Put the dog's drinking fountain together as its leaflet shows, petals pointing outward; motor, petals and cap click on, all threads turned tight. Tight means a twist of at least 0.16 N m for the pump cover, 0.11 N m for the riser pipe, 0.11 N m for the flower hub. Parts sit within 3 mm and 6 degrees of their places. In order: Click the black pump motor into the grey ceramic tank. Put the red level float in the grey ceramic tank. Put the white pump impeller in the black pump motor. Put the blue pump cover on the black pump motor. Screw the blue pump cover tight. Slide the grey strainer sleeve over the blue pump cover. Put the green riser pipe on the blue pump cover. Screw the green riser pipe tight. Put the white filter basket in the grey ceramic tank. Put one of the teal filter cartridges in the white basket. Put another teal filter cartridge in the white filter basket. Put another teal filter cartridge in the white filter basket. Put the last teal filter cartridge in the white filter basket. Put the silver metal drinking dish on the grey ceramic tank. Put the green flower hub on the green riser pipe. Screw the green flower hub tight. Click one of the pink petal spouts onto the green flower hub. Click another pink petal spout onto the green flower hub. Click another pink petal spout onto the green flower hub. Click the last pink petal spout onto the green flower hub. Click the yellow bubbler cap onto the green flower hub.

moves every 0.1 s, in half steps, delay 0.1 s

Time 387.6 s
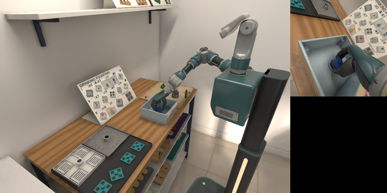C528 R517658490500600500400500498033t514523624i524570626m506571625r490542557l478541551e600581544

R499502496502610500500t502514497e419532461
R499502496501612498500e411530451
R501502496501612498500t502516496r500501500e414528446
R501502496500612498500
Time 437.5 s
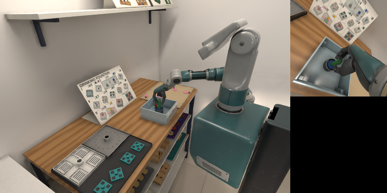C528 R516643490500600500415501553026t515526625i524567625m506568626r490540565l479539559e620589469

R500498500500420502500
R500500498499420502500
R500500498500416500500
R500498498500406500500e448526516
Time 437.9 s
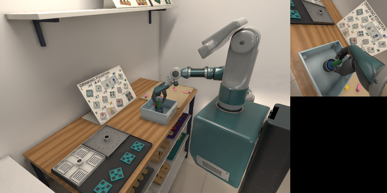C528 R516643491500600500401500489026t515526625i524567625m506568626r490540566l479539559e619589470

R500496498500396500500t500503500i500498500m500497500
R500500498500390500500t500506500i500493500m500494500
R500498498500392500500i500495500
R499498496500428500500t500505500i500495500m500494500
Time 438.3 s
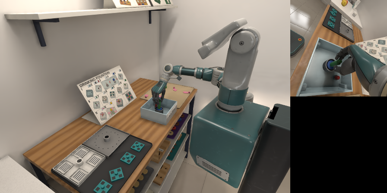C528 R516643491499600500435499424018t515530625i524563625m506564626r490540566l479539559e604594474

Rt500505500i500495500m500494500
Rt500509497i499496499m500496498r500500499
R503498495500504498500t501519493i498492497m499492496r500500497l500500498
R501500498500538498500t502525490i498490496m499489494l501500497e534492496
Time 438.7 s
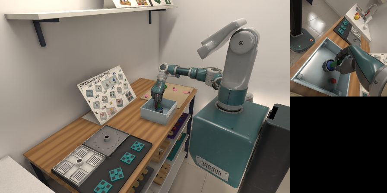C528 R516642491499600500453499412013t515532625i524560626m506561626r490540566l479539559e596595475

R501500496502582500500t503525490i498489496m499488494r500500497
R503498495502606500500t503526489i498489495r500500497l501501497
R501500496500608500500i497488495r500500497
R499500496500600502500m500487493r500500497l500500498
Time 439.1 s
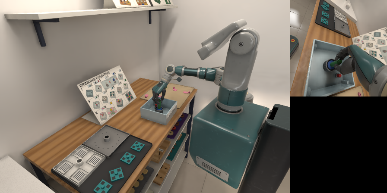C528 R516643491500600500417500444011t514534624i524559625m505560625r490540562l479539556e609593473

R499498496500592502500r500500497l500500498
R499500496500586502500e536486487
R499500496500584502500
R499500496500582500500r500501498l500501498
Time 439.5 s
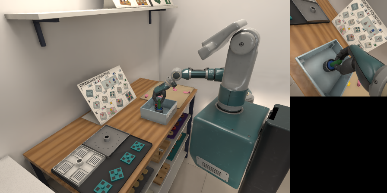C528 R516643491499600500401499517011t514534624i523559625m505560625r490540558l479540553e620591469

R499500496500584500500
R499500496500588500500
R499500496500594500500t504524490r499501499l500501499
R500500498500602498500
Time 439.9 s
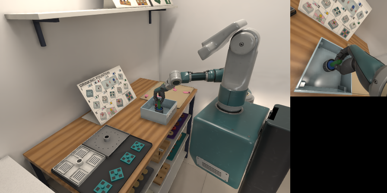C528 R516643490499600499424499565011t514535624i523560625m505561625r491541557l479541551e619591469

R500500498500608498500
R500500498500610498500r500502499
R500500498500610498500e395508516
R502500500500610498500e396504510
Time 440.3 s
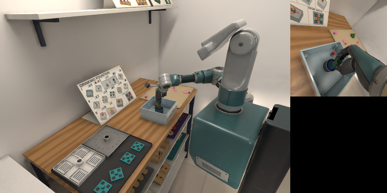C528 R516643491498600499490500600011t512535623i523559625m505561625r490542556l478541551e603593474

R503500497501598498500t510524490m500485493e411492504
R503500497501558498500
Rt514524491i498492497
hold
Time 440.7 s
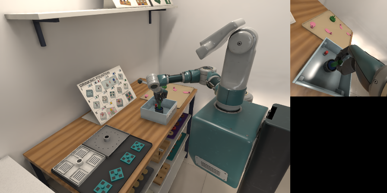C528 R515643491499600501552500585009t507535623i523556624m506562625r490543555l478541551e586592475

Rt516524490m499484493
Rt511516495i498495498m499489496
R505498495t502504499i500499499m500497499
R505498497498502500500t500499500i500501500m500501500
R505498497t500499500i500501500m500501500
Rt500499500i499501500m500502500e498486500
